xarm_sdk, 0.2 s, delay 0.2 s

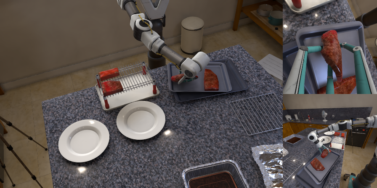R 513 51 37, -45 -20 -87, -61 78 13, 11, tips 0 -7 197, 17 15 202, -3 3 198. Base. Camera 1710 -300 1258, -68 6 -73, 16 98 -7
arm.set_servo_cartesian([513.3, 50.9, 37.1, 171.2, -28.4, -137.6])
arm.set_gripper_position(51)
arm.move_thumb(0.0, -7.4, 197.1)
arm.move_index(17.4, 15.2, 201.6)
arm.move_middle(-3.3, 3.1, 197.8)
base.move(0.0, 0.0, 0.0)

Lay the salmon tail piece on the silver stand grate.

arm.set_servo_cartesian([514.5, 50.4, 32.1, 171.1, -28.4, -149.1])
arm.set_gripper_position(0)
arm.move_thumb(0.0, -8.3, 198.6)
arm.move_index(7.8, 4.7, 197.7)
arm.move_middle(-2.6, 1.6, 197.9)
base.move(0.1, -0.1, 0.0)
